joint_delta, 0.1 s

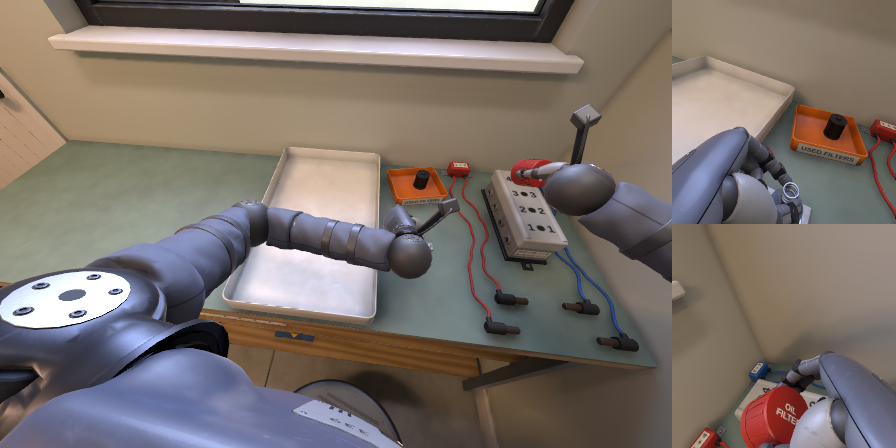R joints 80 40 -84 101 23 -78 146, 696 -172 223, 69 38 -61, 48 -88 0, 50, tips 15 13 124, 24 78 125, 7 78 126, -10 43 56, -22 42 51. L joints 54 21 -80 111 -1 -101 149, 555 27 95, 62 -39 -68, -53 -85 0, 6, tips 16 -32 124, 16 -60 125, 7 -45 63, -10 -42 56, -22 -42 51. Torso joints 712. Base. Head 26 51. Camera 119 33 577, 56 28 -78, 44 -90 0

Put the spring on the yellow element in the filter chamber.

R500500500501500500500485t503534492i499483497m500482495r500500500l500500500 L496497494495491500500494t501489497i502512496m500500500r500500500l500500500 B500500500
